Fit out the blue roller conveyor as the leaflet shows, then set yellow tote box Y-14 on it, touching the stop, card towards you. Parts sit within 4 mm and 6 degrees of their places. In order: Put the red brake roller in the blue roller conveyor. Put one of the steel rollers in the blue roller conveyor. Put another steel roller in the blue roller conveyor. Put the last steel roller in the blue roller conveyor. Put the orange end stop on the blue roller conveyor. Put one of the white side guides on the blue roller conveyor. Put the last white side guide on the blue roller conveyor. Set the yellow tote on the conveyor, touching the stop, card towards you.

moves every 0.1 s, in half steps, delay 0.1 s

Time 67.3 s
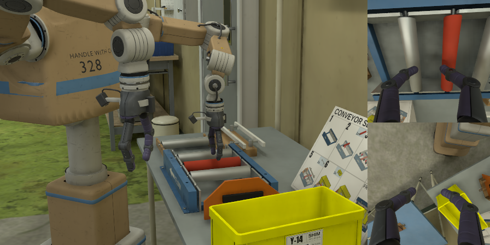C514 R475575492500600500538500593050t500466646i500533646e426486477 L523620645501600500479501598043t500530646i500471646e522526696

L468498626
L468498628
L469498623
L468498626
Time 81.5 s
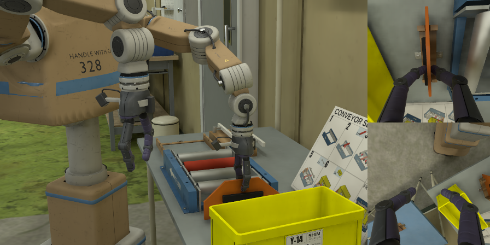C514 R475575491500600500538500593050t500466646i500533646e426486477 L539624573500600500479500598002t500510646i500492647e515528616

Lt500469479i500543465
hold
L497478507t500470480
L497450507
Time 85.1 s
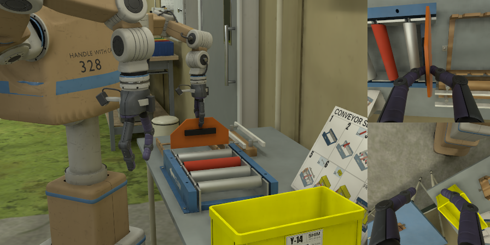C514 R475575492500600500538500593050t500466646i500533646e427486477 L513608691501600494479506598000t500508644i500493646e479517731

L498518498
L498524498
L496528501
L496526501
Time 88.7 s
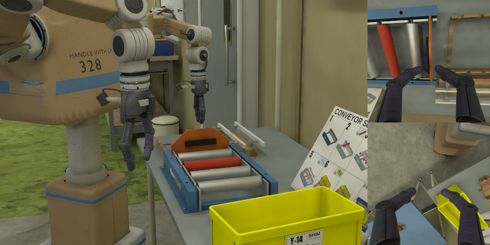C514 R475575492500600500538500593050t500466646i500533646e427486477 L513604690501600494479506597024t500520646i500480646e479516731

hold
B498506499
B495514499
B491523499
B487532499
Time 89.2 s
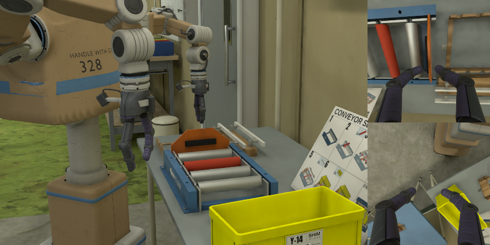C514 R475575494500600501538500593050t500466646i500533646e427486480 L514603692501600494479506598024t500520646i500480646e479516734

B484539499
B482544499
B481548499
B480550499
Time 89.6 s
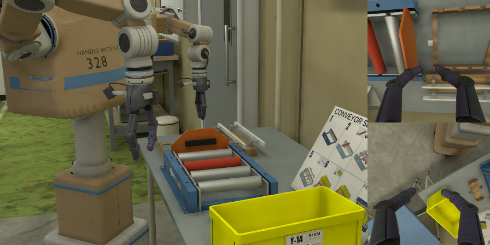C514 R477575511500600500538500593050t500466646i500533646e428486496 L515604710501600494479506598024t500520646i500480646e481516751

B480548499
B481546499
B484541499
B486536499
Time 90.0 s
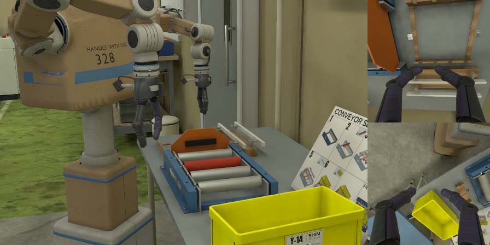C514 R478575534500600500538500592050t500466646i500533646e430486519 L518604732501600493479507598024t500520646i500480646e484516773

B488528499
B492518499
B497509500
hold
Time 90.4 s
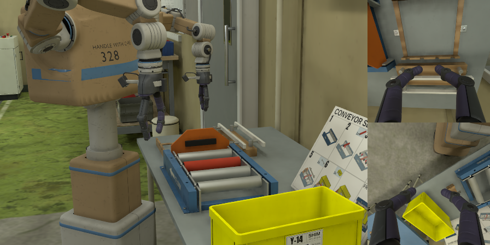C514 R479575547500600500539500592050t500466646i500533646e430486532 L519604745501600493480507598024t500520646i500480646e486516785

hold
hold
hold
hold
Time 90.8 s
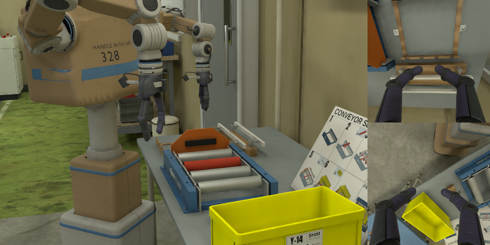C514 R480575546500600500539500592050t500466646i500533646e431486532 L520604745501600494480506598024t500520646i500480646e486516786

hold
L498496498
hold
hold
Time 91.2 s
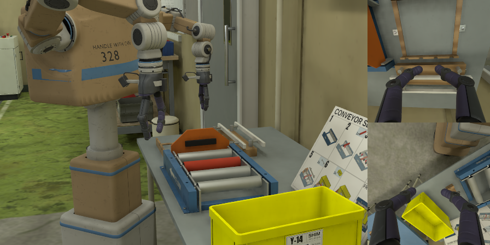C514 R480575547500600500539500592050t500466646i500533646e431486532 L520604745501600494480507598024t500520646i500480646e486516786

L508500500500482502500
L521504502502464502500e529494492
L533508503505448503500
L540512504505434503500
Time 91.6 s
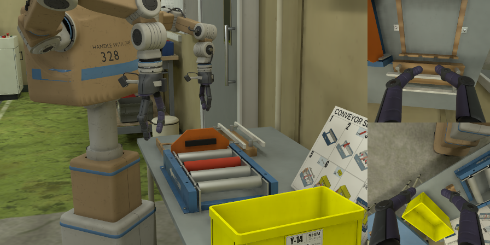C514 R480575547500600500539500592050t500466646i500533646e431485532 L523605745501600495463505593024t500520646i500480646e491515785

L542514503505428503500
L542514505505428503500
L542516505503430503500
L542518503503430503500
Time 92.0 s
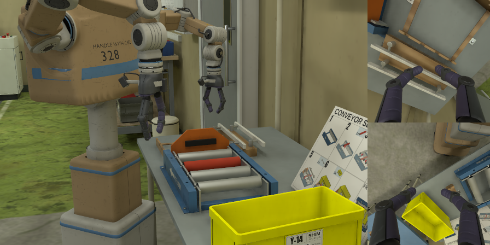C514 R480575547500600500539500592050t500466646i500533646e431485532 L531608747499600498425501566024t500520646i500480646e497516782

L542524503505430505500
L542528503505428505500
L539536502503430503500
L533544503503436503500
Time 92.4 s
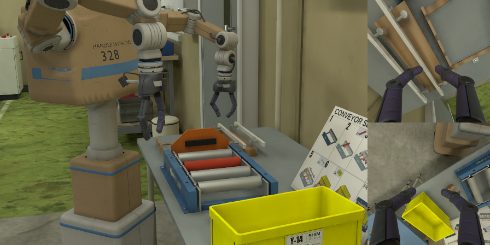C514 R480575547500600500539500592050t500466646i500533646e431485532 L542615748495600499401495513024t500520646i500480646e509518774

L525544503502450502500
L515538501502466500500
L504522501500482500500
hold
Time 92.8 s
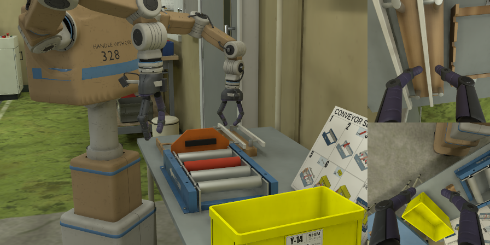C514 R480575547500600500539500592050t500466646i500533646e431485532 L547624748493600499402493480024t500520646i500480646e514522770

hold
hold
L498516498
L498536498502500498500
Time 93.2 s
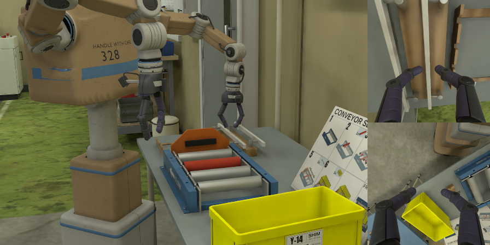C514 R480575547500600500539500592050t500466646i500533646e431485532 L547625748493600498403493479024t500520646i500480646e514522770

L498542498
L496538499
L496520501
hold
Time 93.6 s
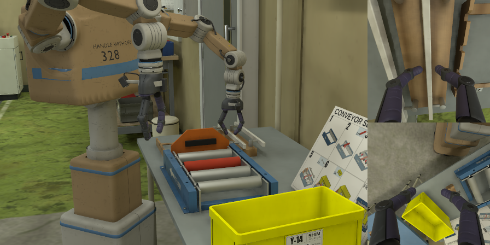C514 R480575547500600500539500592050t500466646i500533646e431485532 L547633748493600499403493478024t500520646i500480646e516526767

L498498498
hold
Lt500495500i500504500
hold
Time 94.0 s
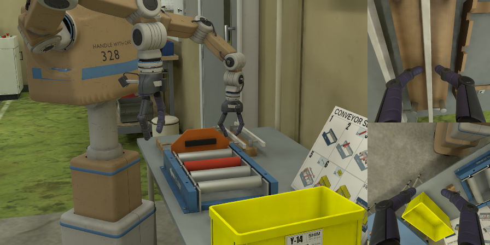C514 R480575547500600500539500592050t500466646i500533646e431485532 L547635748494600499403494479024t500520646i500480646e517526767

Lt500495500i500504500
Lt500495500i500505500
Lt500495500
Lt500495500i500505500
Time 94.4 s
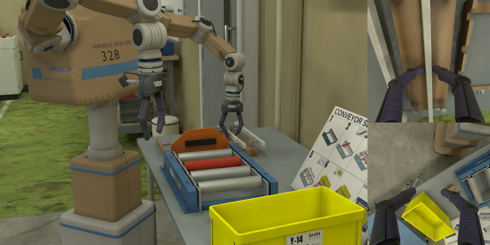C514 R480575547500600500539500592050t500466646i500533646e431485532 L547635748494600499403494479012t500514646i500485646e517526767

L498496500t500501500i500505500
Lt500494498i500508497
Lt500481490i500526486
Lt500469481i500539472
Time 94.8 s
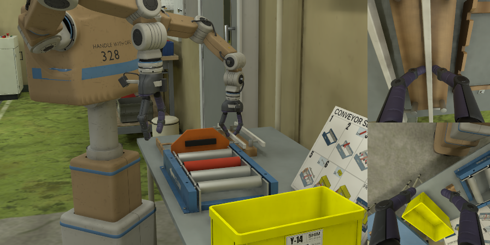C514 R480575547500600500539500592050t500466646i500533646e431485532 L547635748494600499403494479007t500512646i500489646e517526767

Lt500467478i500543467
hold
L498490498i500542468
L500468500t500468480
L502444498500502500500
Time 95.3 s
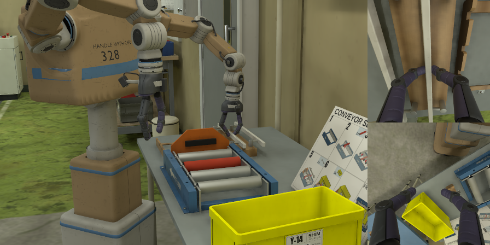C514 R480575547500600500539500592050t500466646i500533646e431485532 L547634748494600499403494478005t500510645i500489646e516526767

L501424494500510500500
L497410486500518500500
L495394477500532500500
L494386464500546500500
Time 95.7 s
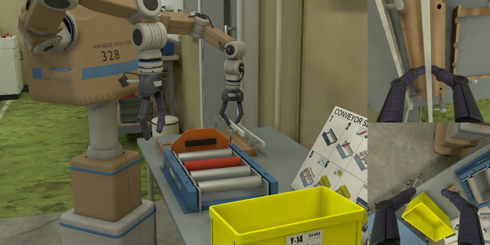C514 R480575547500600500539500592050t500466646i500533646e431485532 L548620747494600499401494485005t500510645i500489646e513521771

L494404454500552500500
Re502500502 L496424444498556500500e524476478
Re500500502 L496440433498560502500e536466468
L496452425500564500500e542464456
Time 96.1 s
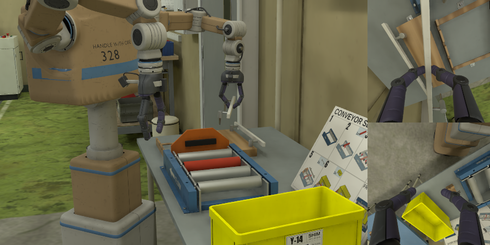C514 R480575547500600500539500592050t500466646i500533646e431485532 L547600738495600501402495522005t500510645i500489646e513515771

L495466419500566500500e546464447
L494478413500568500500e548460438
L495486413498568500500e545462433
L495492413498568500500e542470430
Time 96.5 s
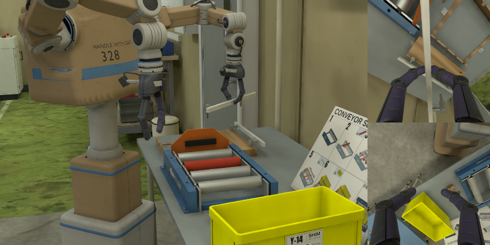C514 R480575547500600500539500592050t500466646i500533646e431485532 L547593721497600503424496565005t500510645i500489646e522507761

L495494411498570500500
L495496411498568500500
L495496411498568500500
L495496411498568500500
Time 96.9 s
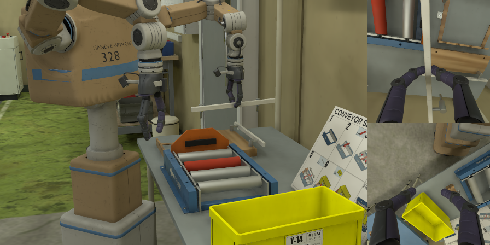C514 R480575547500600500539500592050t500466646i500533646e431485533 L547593702498600503467496594005t500510645i500489646e531502745

L495496411496568499500
L495496413496566499500
L495496413498566498500
L497498413498568498500e505488411
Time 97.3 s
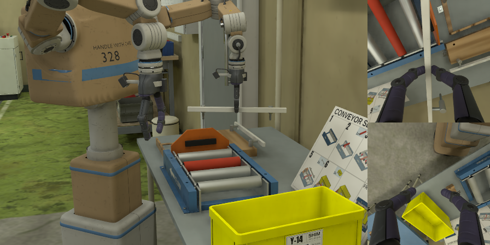C514 R480575547500600500539500592050t500466646i500533646e430485533 L547593682499600502518498598005t500510645i500489646e536501728

L497506413498570500500
L497512419498568500500
L495524419498568498500
L496536423498568498500
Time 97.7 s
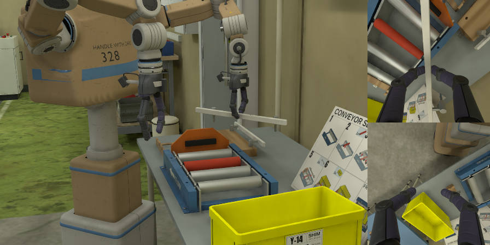C514 R480575546500600500539500592050t500466646i500533646e430485532 L547595664500600502563499577005t500510645i500489646e536500710

L497550431498566498500
L500564443498562498500
L499568455498550500500
L498556474498534500500
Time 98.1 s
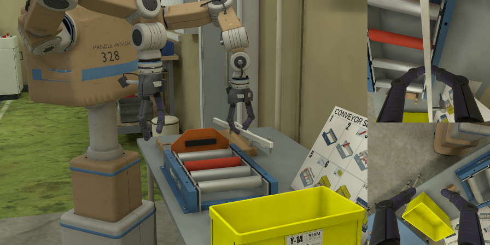C514 R479575546500600500539500592050t500466646i500533646e430485532 L546608647500600501594500534005t500510645i500489646e533510690

L499536488498520498500
L500514498498508498500
hold
hold
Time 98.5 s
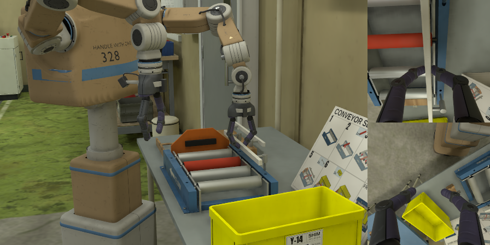C514 R479575546500600500539500592050t500466646i500533646e430485532 L546615644500600500598500521005t500510645i500489646e532513687

hold
hold
L499496504
L499496506
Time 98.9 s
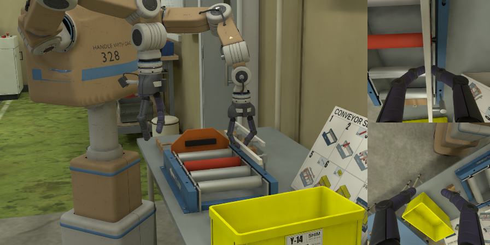C514 R479575546500600500539500592050t500466646i500533646e430485532 L546615644500600500598500522005t500510645i500489646e532513687

L498496509
hold
hold
hold
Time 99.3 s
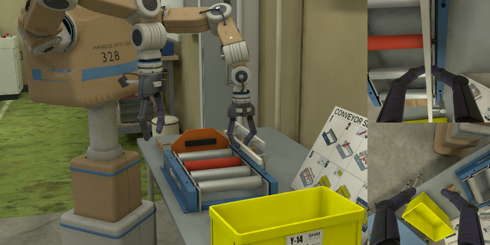C514 R479575546500600500539500592050t500466646i500533646e430485532 L546615645500600500598500522005t500510645i500489646e533513688

L502500502500502502500
L504504501499502506500
L502506502
L500506502
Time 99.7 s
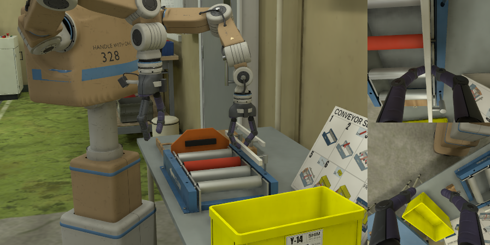C514 R479575546500600500539500592050t500466646i500533646e430485532 L547616644498600500598502521005t500510645i500489646e532514688

L498506502e499520496
L497508503e500524498
L499510504
L498510502
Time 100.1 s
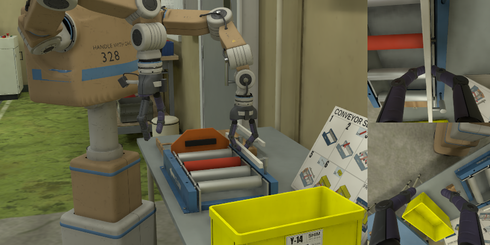C514 R479575546500600500539500592050t500466646i500533646e430485532 L547618644497600500598503521005t500510645i500489646e532517688

L498506502
hold
hold
hold
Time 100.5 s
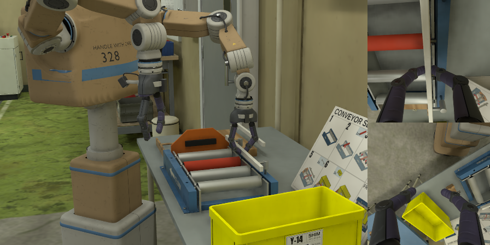C514 R479575546500600500539500592050t500466646i500533646e430485532 L547620644497600500598503521005t500510645i500489646e532519687

L498506502
L498516502
L497520503
L497516503
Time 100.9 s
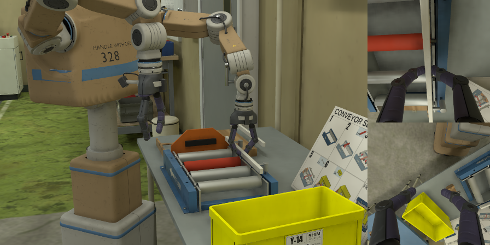C514 R479575546500600500539500592050t500466646i500533646e430485532 L547623644497600500598503521005t500510645i500489646e532521687

L498508502
hold
Lt500469481i500543467
hold
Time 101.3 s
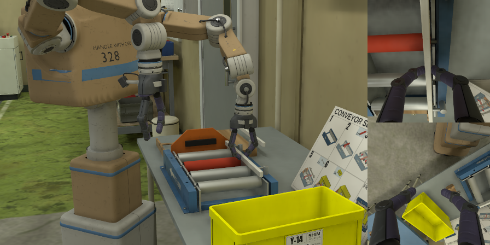C514 R479575546500600500539500592050t500466646i500533646e430485532 L547625644497600500598503521005t500510645i500489646e531523686

L498496502t500476487i500535478
Lt500491496i500513494
Lt500501500i500499500
Lt500503500i500497500
Lt500505500i500496500
Lt500508500i500494500
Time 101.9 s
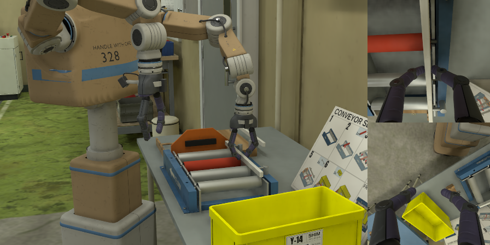C514 R479575546500600500539500592050t500466646i500533646e430485532 L547625644497600500598503521010t500512646i500486646e531523686

Li500494500
hold
L497494505i500498500
L497468505
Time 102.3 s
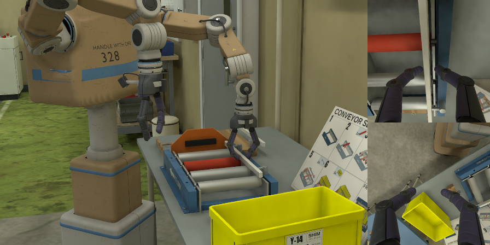C514 R479575546500600500539500592050t500466646i500533646e430485532 L547625644497600500598503521023t500520646i500480646e531523686

L501442512
L508438554
L514450595
L520470621500500502500
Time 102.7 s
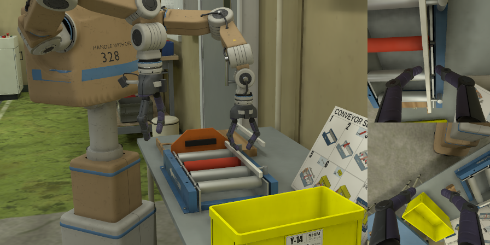C514 R479575546500600500539500592050t500466646i500533646e430485532 L548616649498600499598502521024t500520646i500480646e534516693

L522488628e516476603
L522496630501500504500e508488605
L522496628e501504608
L521498626
